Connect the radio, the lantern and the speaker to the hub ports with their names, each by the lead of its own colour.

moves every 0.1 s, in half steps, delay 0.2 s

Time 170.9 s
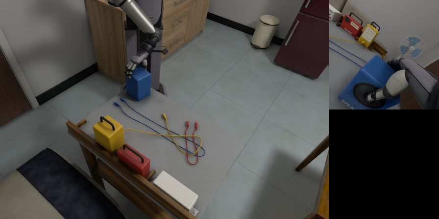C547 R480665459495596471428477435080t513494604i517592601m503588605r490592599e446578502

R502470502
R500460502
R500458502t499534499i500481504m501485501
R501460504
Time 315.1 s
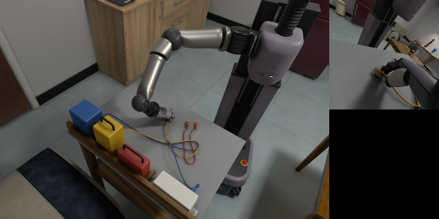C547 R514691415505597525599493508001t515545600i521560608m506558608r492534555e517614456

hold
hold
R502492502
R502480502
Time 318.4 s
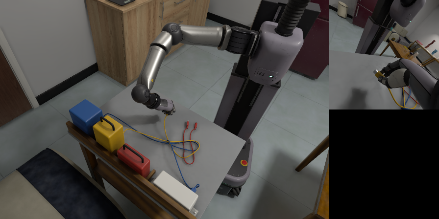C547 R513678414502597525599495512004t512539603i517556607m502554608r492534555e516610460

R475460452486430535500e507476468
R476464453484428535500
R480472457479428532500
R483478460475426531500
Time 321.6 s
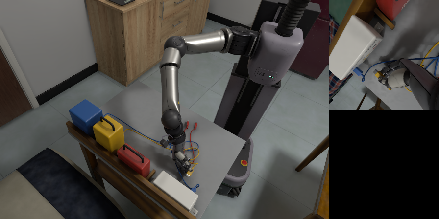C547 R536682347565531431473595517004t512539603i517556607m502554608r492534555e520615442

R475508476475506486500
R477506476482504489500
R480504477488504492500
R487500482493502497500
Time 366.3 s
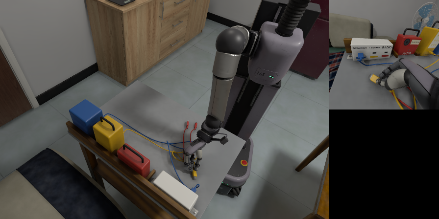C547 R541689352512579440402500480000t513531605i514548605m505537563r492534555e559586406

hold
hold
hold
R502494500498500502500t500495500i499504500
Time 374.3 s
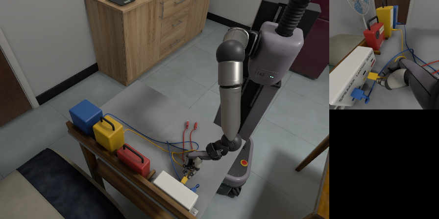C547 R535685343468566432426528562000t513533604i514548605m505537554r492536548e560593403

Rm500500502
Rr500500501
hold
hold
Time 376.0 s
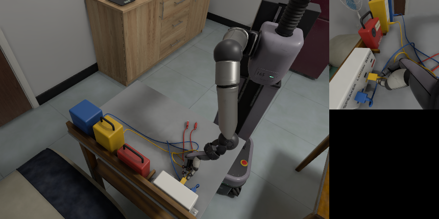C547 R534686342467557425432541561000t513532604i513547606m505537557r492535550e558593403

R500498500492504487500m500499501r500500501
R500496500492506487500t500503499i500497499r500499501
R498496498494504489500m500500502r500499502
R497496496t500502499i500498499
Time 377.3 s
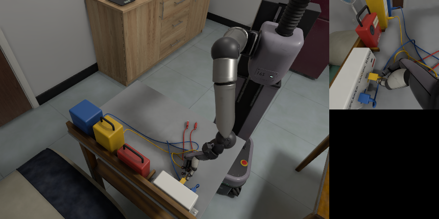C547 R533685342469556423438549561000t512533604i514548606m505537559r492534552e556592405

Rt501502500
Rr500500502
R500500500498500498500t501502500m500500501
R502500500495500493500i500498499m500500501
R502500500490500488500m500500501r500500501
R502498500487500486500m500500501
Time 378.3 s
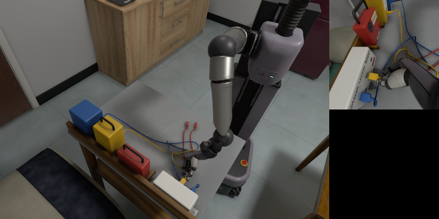C547 R533685341473554420442557558000t511532605i513548605m505537560r492534554e553591407

hold
hold
hold
hold
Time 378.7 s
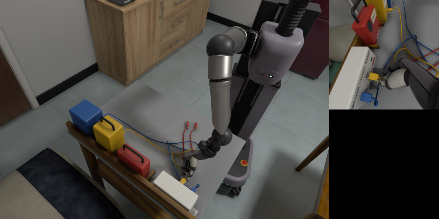C547 R533685341475553419443559557000t511532605i513548605m505536561r492534554e552591407

R500498500501500504500
R500498500503500508500
R502498502508500513500
R502498500513500518500
R502498500516500520500
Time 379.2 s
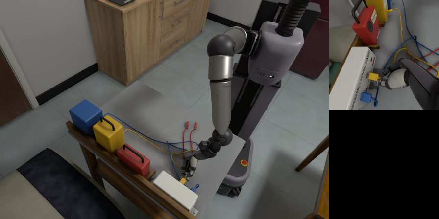C547 R533685341473554420442557558000t511532605i513548605m505536561r492534554e553591407

R502498500516500522500
R502498502516500522500
R502498502514500520500
R502498502511500514500
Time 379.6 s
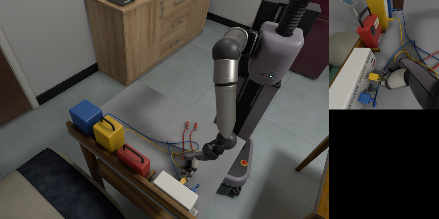C547 R533685341467557425436545562000t511532605i513548605m505536561r492534554e557593404

R502498500
hold
hold
hold
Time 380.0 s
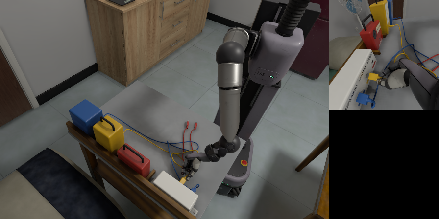C547 R533685342463559428432536564000t511532605i513548605m505537561r492534554e560594402

R500500500495500495500
R500500502492500489500
R500498502487500484500
R500498502487500482500
R502498502486500480500
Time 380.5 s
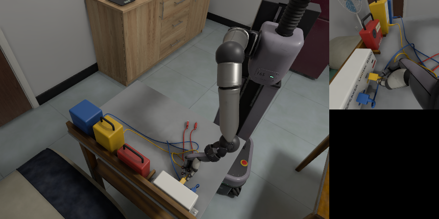C547 R533686342464558427433539563000t511532605i513548605m505537561r492534554e559594403

R500500502486500480500
R502500500487500482500
R502498500487500484500
R502498500
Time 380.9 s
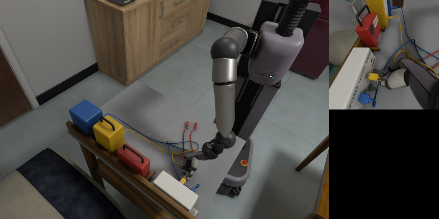C547 R533685342471556422438551560000t511532605i513548605m505537561r492534554e555592405

R502498502495500495500
hold
hold
hold
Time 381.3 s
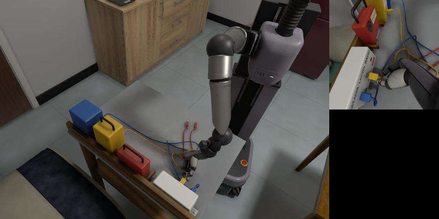C547 R533685342474553419442559557000t512532605i513548605m505537561r492534554e552591407

R500498500500498498500
R500498502497494496500
R498498502497492494500
R498498502495492495500
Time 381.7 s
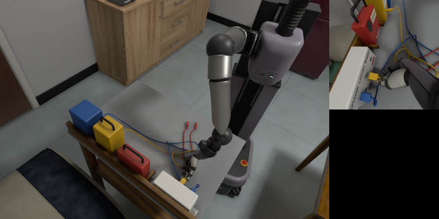C547 R534685342475553419442559556000t512532605i513548605m505537561r492534554e552591407

hold
hold
hold
hold
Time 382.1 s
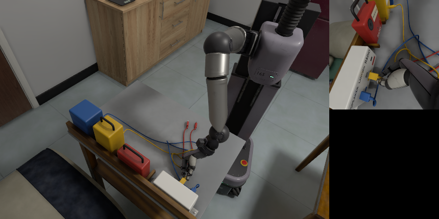C547 R533685342480552417442562553000t512532605i513548605m505537561r492534554e550590409

R500498502500496500500
R498498502500490500500
R496498503500488500500
R496500503500486500500
R498500502500488500500
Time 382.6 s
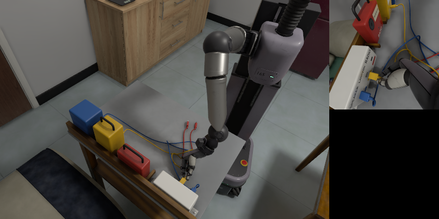C547 R533685342483552416440562551000t512532605i513548605m505537561r492534554e550590409

R500500500
R500498498
R500498498500498500500
R498498498500498500500
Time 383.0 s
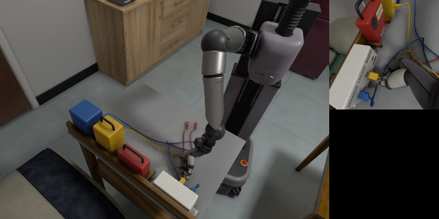C547 R533686342488552415438562547000t512532605i513548605m505537561r492534554e548590411

hold
R498498498500498500500
R500498498
hold
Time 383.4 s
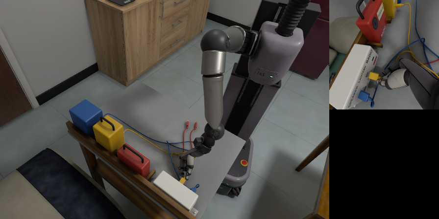C547 R532686342489552415437562547000t511532605i513548605m505537561r492534554e548590411

hold
R502498500
R504498501500502500500
R504498501500504500500
R507500503500506500500
R505500503500508500500
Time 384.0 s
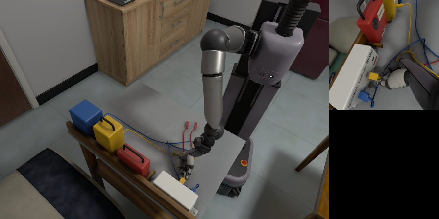C547 R532685342489552415437562546000t511532605i513548605m505537561r492534554e548589411

R505500503500508500500
R504498501
hold
hold
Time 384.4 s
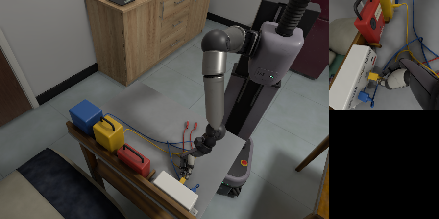C547 R533686342486552416439562549000t512532605i513548605m505537561r492534554e548590410

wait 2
R502498500498500500500
R504496499498502498500
hold
R504496499498502498500
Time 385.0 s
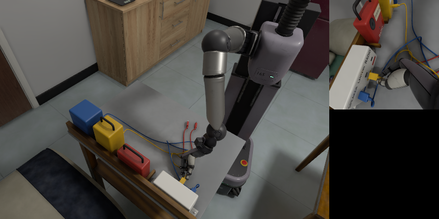C547 R533685342485552416440563549000t512532605i513548605m505537561r492534554e549590410

R502498500498502498500
hold
R500498500498500498500
hold
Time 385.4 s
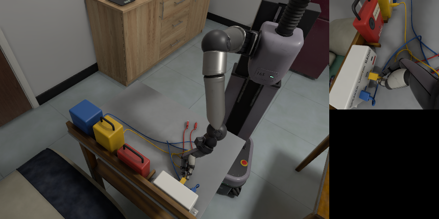C547 R533685342484551415441564549000t512532605i513548605m505537561r492534554e548590410

R502498500500500498500
hold
hold
hold
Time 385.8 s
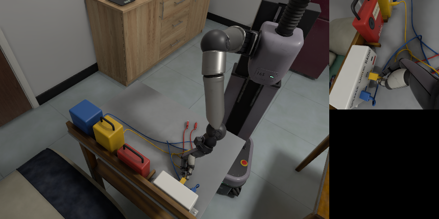C547 R533685342485550415442565549000t512532605i513548605m505537561r492534554e548590411

R502498500498502500500
R502498500498502498500
hold
R500500498497502496500
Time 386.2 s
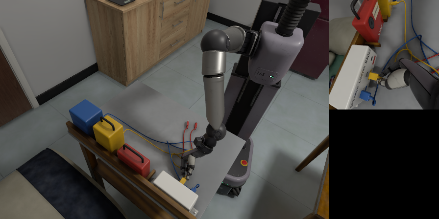C547 R533685342485550415442565549000t512532605i513548605m505537561r492534554e548590411

hold
hold
R499498496
hold
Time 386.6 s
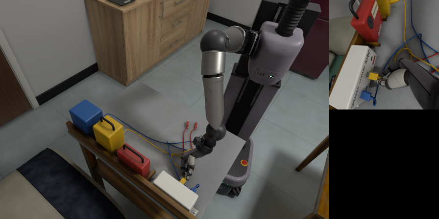C547 R533685342485550415444567549000t512532605i513548605m505537561r492534554e547590411

R499498496
R497498496
hold
hold
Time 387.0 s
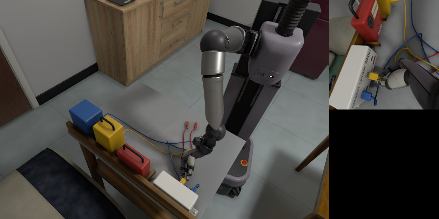C547 R533685341485549414444567549000t511532605i513548605m505537561r492534554e547590411

R499498496
hold
hold
hold
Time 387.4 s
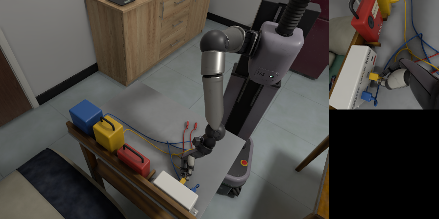C547 R533685341485550414444567549000t511532605i513548605m505537561r492534554e547590411

R500498498498502498500
R500500498495502495500
R500500498495502493500
R499500496495502493500
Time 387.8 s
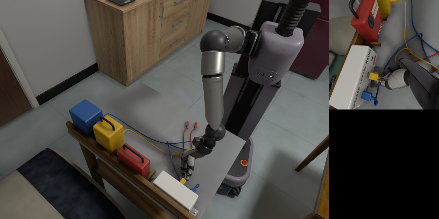C547 R533685341485549414445568549000t511532605i513548605m505537561r492534554e547590411

R499498496495502493500
R499498496493502493500
R500498498495502495500
hold
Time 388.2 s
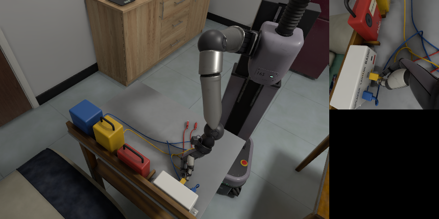C547 R533685341486547413448571547000t510532605i513548605m505537561r492534554e546591412

hold
R501498496503500506500
R502498498508502511500
R502498498511502514500
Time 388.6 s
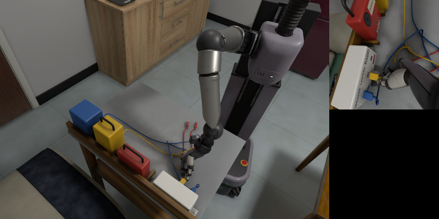C547 R533685341486546412450573546000t511532605i513548605m505537561r492534554e545591413

R501498496513502516500
R501498496513502518500
R501496496514502520500e538500475
R502496498514502520500
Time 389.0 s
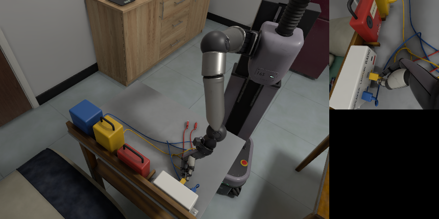C547 R533685341482550415445566551000t511532605i513548605m505537561r492534554e548591410

R500498498514502520500
R500498498514502520500
R502498498516502520500
R502498498513502518500
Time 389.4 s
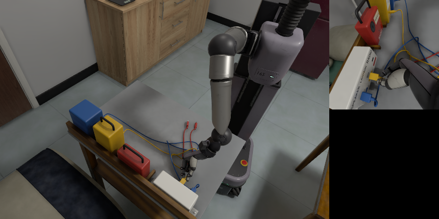C547 R533685341475554420439555556000t511532605i513548605m505537561r492534554e553591407

R502498498513502516500
hold
hold
hold
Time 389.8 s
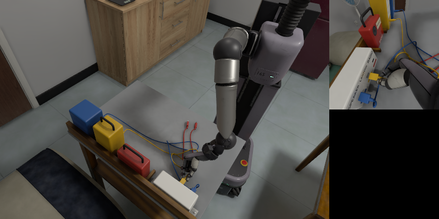C547 R533685341469558424434544561000t511532605i513548605m505537561r492534554e558592404

hold
R500500498505500507500
R502500498511502514500
R502498498514502520500
R502498498516502522500
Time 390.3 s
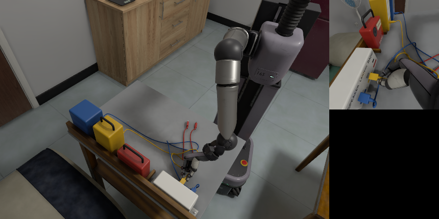C547 R533685341468558425433542562000t511532605i513548605m505537561r492534554e559593403

R502498498516502522500
R502498498516504522500
R502500498516504522500
R502498498516504522500
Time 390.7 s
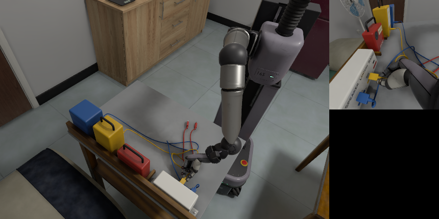C547 R533685341461560431430529565000t511533605i513548606m505537561r492534554e563595401

R502500498518502521500
R502498498518502521500
R500500498516502522500
R500500498514504520500
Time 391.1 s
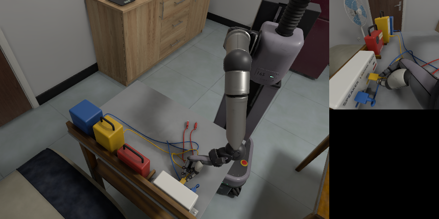C547 R533685341452561437429514569000t511533605i513548606m505537561r492534554e567600398

R500500498511502514500
hold
hold
hold
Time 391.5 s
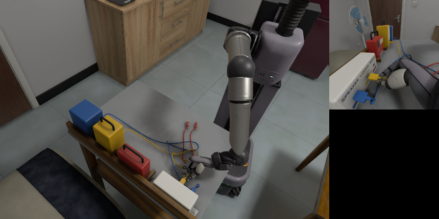C547 R533685341445561443429500570000t511533605i513548606m505537561r492534554e571604396

hold
R498498498498502500500
R497498496498502498500
R497498496495502497500
R495498497495502493500
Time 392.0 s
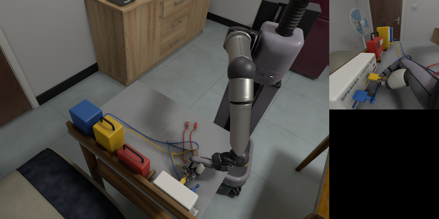C547 R533685341444561444429499570000t511533605i513548606m505537561r492534554e571605396

R495498497492502491500
R495498497492502489500
R495498497490502490500
R495498497490502488500
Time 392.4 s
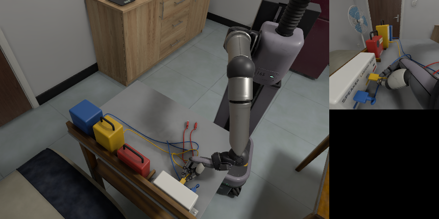C547 R533685341445561443430503571000t510533605i513548606m505537561r492534554e570604397

R495498497490502488500
R495498497490502490500
R497498496492502491500
R497498496495500493500
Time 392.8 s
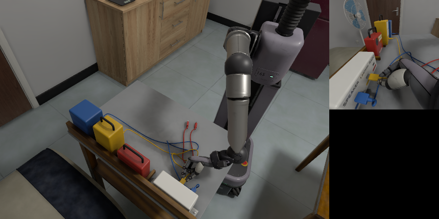C547 R533685341449562440431512571000t510533604i513548606m505537561r492534554e567601398

R497498496
hold
hold
R497498496498500498500
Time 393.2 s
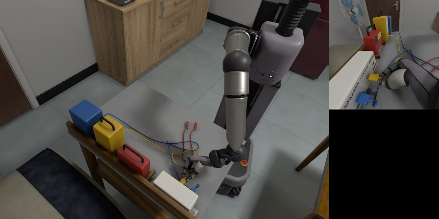C547 R533685341452562438432518571000t509533604i513548606m505537561r492534554e566600398

R497498496495500495500
R495498497492500491500
R495500497492500489500
R495500497490500490500
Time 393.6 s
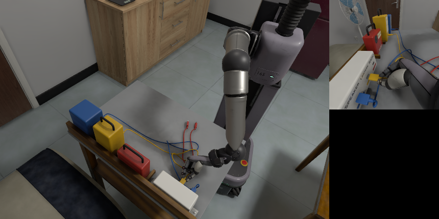C547 R533685341453562437432520571000t509533604i513548606m505537561r492534554e565599399

R495498497490500490500
R495498495492500489500
R495498495492502489500
hold
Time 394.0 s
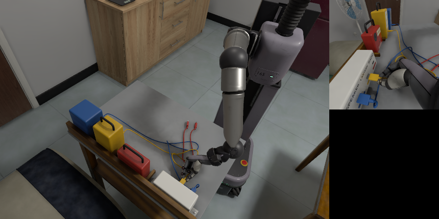C547 R533685341457561434434528569000t509533604i513548606m505537561r492534554e563598400

hold
hold
hold
R497498496503500504500
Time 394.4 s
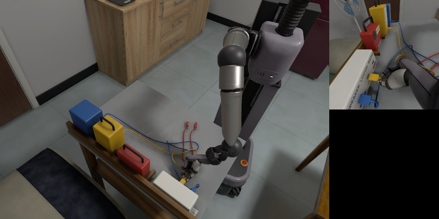C547 R533685341459561433435532569000t509533604i513548606m505537561r492534554e561597401

R497498494506500509500
R497498494508500513500
R497498494511500514500
R497498492511500514500
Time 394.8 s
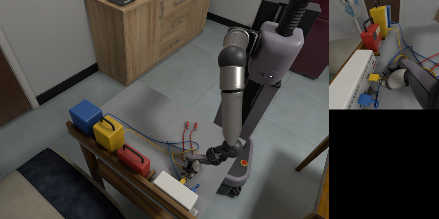C547 R533685341457562434434529570000t509533604i513548606m505537561r492534554e562597401

R497498492511500516500
R496498490511500516500
R494500491511500516500
R494498491511500516500
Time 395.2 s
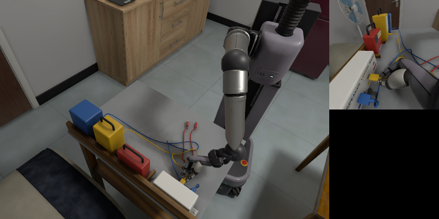C547 R533685340452562438432519571000t509533604i513548606m505537561r492534554e565599399

R492500491509500515500
hold
R492500491503500506500
hold
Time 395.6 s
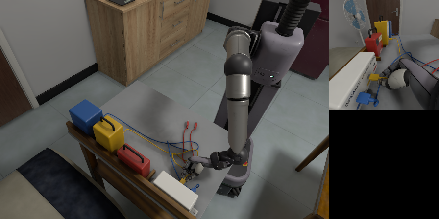C547 R533685340447562442431509572000t509534604i513549606m505537561r492534554e568603397

hold
hold
R492498491498500498500
R490498492495500495500
R490498492493500493500
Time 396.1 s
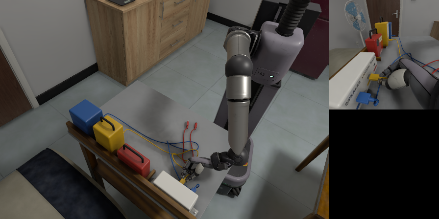C547 R533685340446562442431508572000t509534604i513549606m505537561r492534554e568604397

R490498492493500493500
R490498490496500499500
R490498490500500502500
R490500488503500506500
